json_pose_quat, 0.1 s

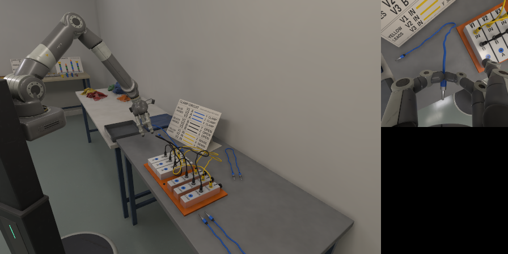R 574 -272 1055, 20 -29 -93, -91 -41 -7, 0, tips 0 -13 158, 30 95 176, 0 9 161, -30 94 176. Base. Camera -526 -967 1619, 86 32 -41, 36 -93 3
{"arm": {"position": [0.574, -0.272, 1.055], "rotation": [0.069, 0.824, -0.537, 0.167], "gripper": 0.000, "thumb": [0.000, -0.013, 0.158], "index": [0.030, 0.095, 0.176], "middle": [0.000, 0.009, 0.161], "ring": [-0.030, 0.094, 0.176]}, "base": [0.000, 0.000, 0.000]}

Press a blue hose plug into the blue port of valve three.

{"arm": {"position": [0.541, -0.294, 1.071], "rotation": [0.118, 0.840, -0.478, 0.227], "thumb": [0.000, 0.002, 0.147], "middle": [0.000, -0.016, 0.142]}}
